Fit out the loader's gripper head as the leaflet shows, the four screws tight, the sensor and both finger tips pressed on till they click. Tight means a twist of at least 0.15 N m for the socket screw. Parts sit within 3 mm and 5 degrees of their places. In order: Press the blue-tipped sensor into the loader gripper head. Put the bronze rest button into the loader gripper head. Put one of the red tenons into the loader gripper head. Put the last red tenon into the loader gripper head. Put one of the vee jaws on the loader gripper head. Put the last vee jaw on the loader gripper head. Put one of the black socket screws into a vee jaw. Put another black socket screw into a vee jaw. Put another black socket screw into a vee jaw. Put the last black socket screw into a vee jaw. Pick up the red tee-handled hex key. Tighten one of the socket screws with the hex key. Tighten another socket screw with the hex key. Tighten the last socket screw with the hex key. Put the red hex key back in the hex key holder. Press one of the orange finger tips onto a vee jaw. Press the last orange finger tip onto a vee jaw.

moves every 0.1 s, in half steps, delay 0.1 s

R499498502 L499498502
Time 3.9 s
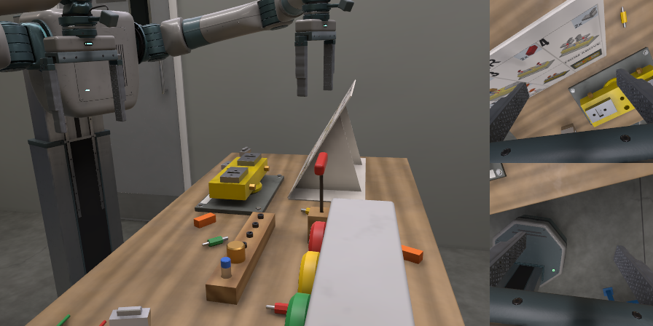C516 R420537460500600500439500421128e349482416 L545531516500600500439500421128e526474599

R499492502 L499492502
R499480502e503484500 L499480502e499484494
R499460502e503464500 L498460503e499464494
R498442503e504448501 L498442503e499448494
R498432503e504440501 L498430503e498442493
R499434504e504442501 L498434503e498444493
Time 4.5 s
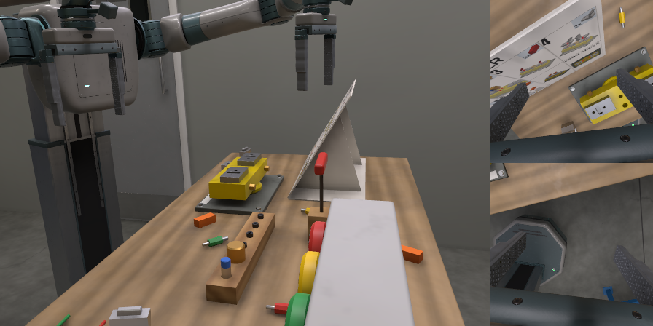C516 R420531460500600500439500421128e349475416 L545525516500600500439500421128e526467599

R500442503e506448499 L499442502e499450492
R499452502e504452498 L499454502e500452493
R499464502e503462500 L499466502e501462496
hold
hold
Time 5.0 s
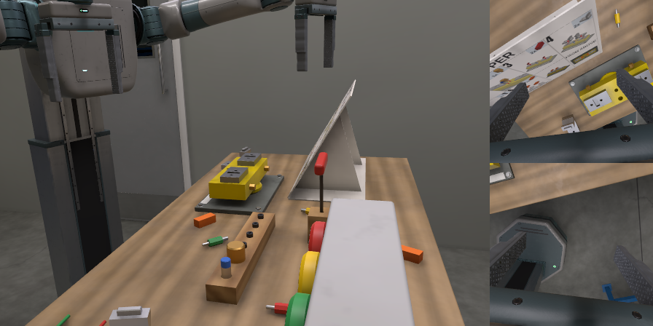C516 R421521460500600500439500421128e349467416 L545515516500600500439500421128e526459599

hold
hold
hold
B506499504
B515498510
B526496517
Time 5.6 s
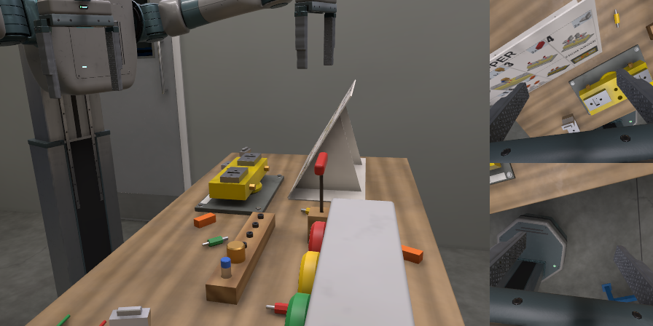C516 R421520460500600500439500421128e350466416 L545514516500600500439500421128e527458599

B536494522
B543493526
B547493529
B547494530
B545494528
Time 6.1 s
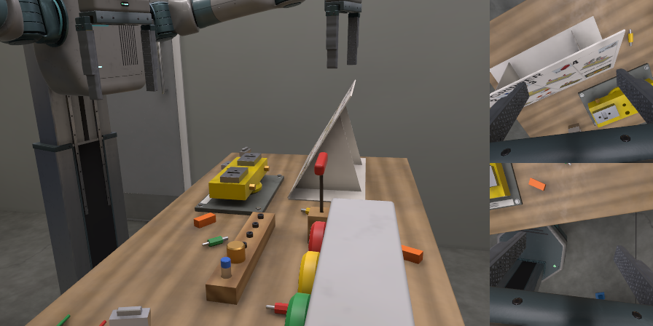C516 R445520450500600500446500416128e377466401 L564515516500600500446500416128e538458597

B539495525
B532495521
B522496515
B511498507
hold
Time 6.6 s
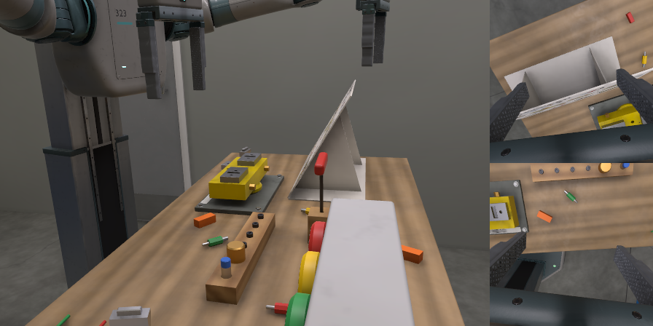C516 R470520443499600500453500412128e406465388 L583515520500600500453500412128e550458599

R494496505
hold
hold
hold
hold
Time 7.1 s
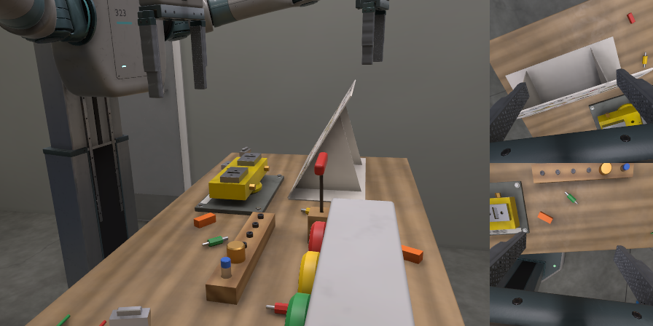C516 R470520443500600500453500412128e407466388 L582514520500600500454500411128e550458598

hold
hold
hold
hold
hold
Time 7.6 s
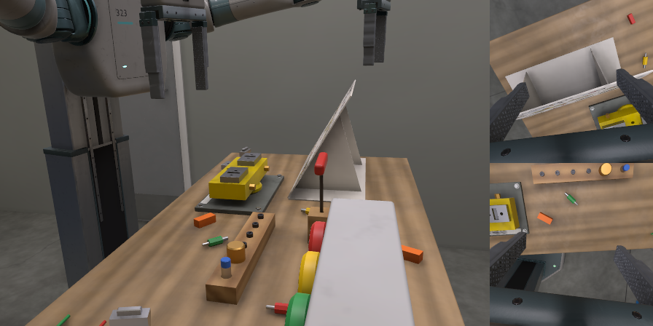C516 R470520443500600500453500412128e407466388 L583514520500600500453500411128e550458598

R504498491500502500500
R509498474500506500500
R521500446500514500500
R531504418500520500500
R542516391500528500500
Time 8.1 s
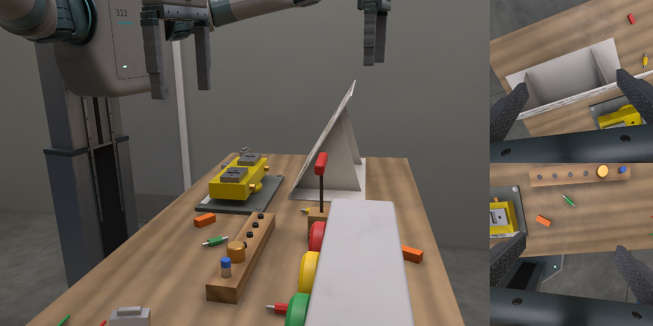C516 R471520440500600500451500413128e406466388 L583514520500600500453500411128e550458598

R547528378498532499500
R548544376498534499500
R545558384498536499460e498524499
R541574396498536499460
R538590406497538498460
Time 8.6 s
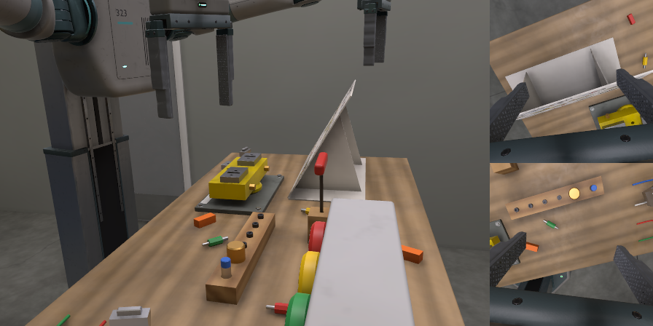C516 R481528416499600501432500426108e402472387 L583514520500600500453500411128e550458598

R531608418496536499460
R527624430496536499460
R522638444498536499488
R518646456498536499500
R512642471498532499500
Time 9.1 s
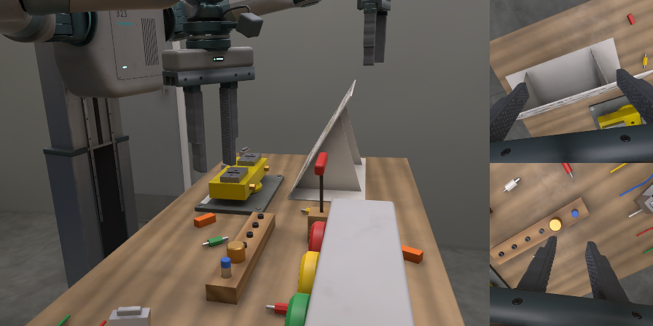C516 R487547401499600501418500443042e403479387 L583514520500600500453500411128e550458598

R509630482497526498500e518550506
R504608491497520498500
R502588497498516499500
R500562500498512499500
R499542502
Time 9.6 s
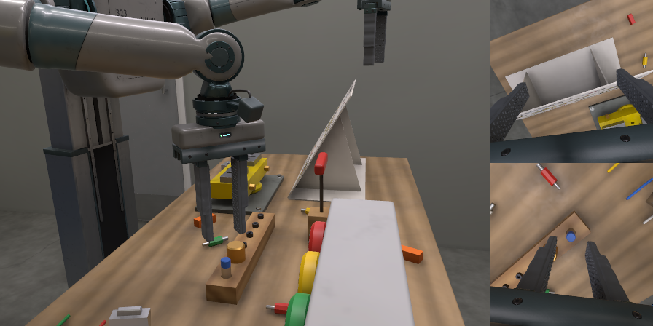C516 R489573397499600500409499460042e406490388 L583514520500600500453500411128e550458598

R499522502
hold
hold
hold
hold
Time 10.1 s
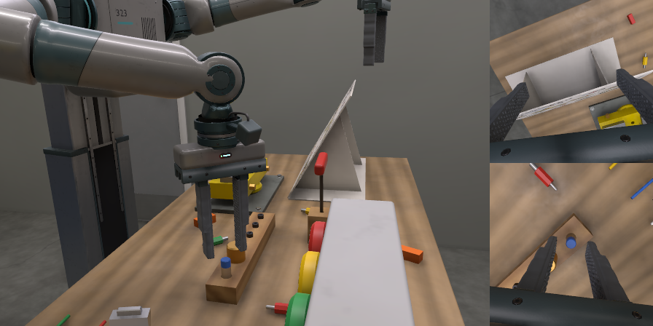C516 R489578397500600500408499462042e406491388 L583514520500600500453500411128e550458598

hold
hold
R498496503
R498494503
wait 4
R500508503501502498500
R499518504
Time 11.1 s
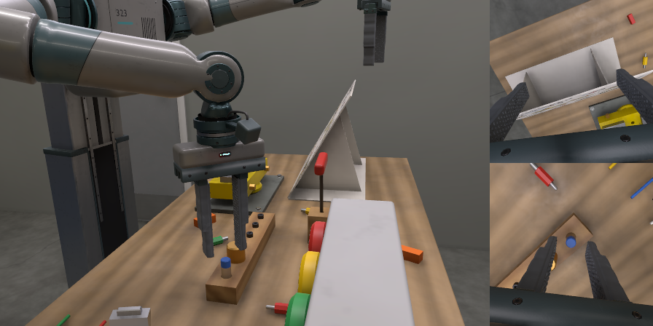C516 R489577397500600500408500462042e406491388 L583514520500600500453500411128e550458598

R499534504
R499540504
R498538503
R499528502
R499516502
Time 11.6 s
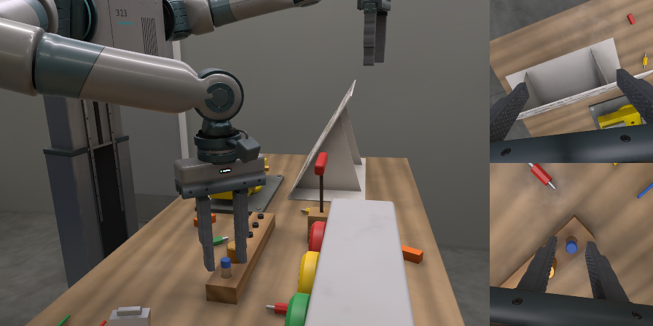C516 R489584397500600500407500462042e406494389 L583514520500600500453500411128e550458598

R499506502500500500460
R498502503500500500460
R499498504500500500469
hold
hold
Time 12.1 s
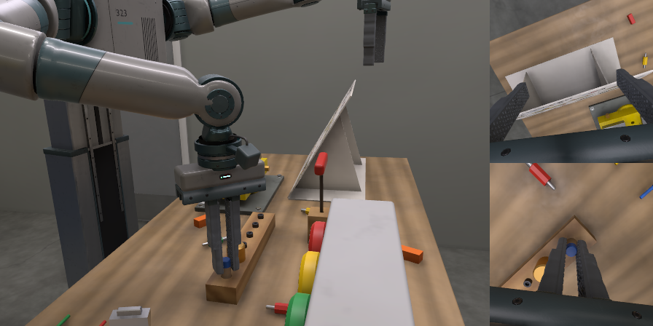C516 R489586397500600500407500462015e406495389 L583514520500600500453500411128e550458598

R499486502
R499474502
R499452504500502500500
R498434509500504500500
R498420526500508500500
R498416549500510500500
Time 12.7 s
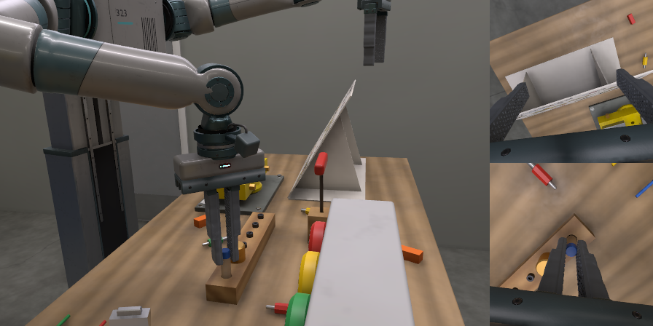C516 R489579398500600500407500464015e405492388 L583514520500600500453500411128e550458598

R497420578500512500500
R499426604500516500500e526474502
R497436630500516500500e536480505
R497448648502518501500e551484509
R495460659502518501500e565494514
